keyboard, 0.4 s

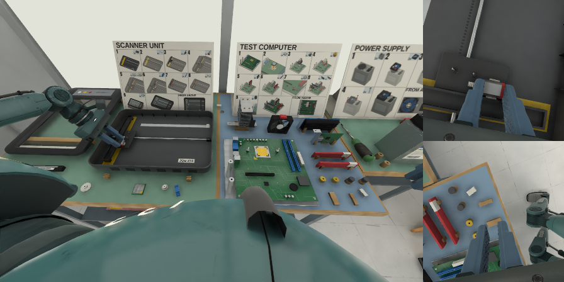R 446 313 152, 0 100 0, -18 0 -98, 13. L -356 456 384, 46 89 -1, -3 0 -100, 25. Base. Head 14 50. Camera 495, 0 77 64, 100 0 0

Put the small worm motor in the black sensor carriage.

L> f3 s1 z15
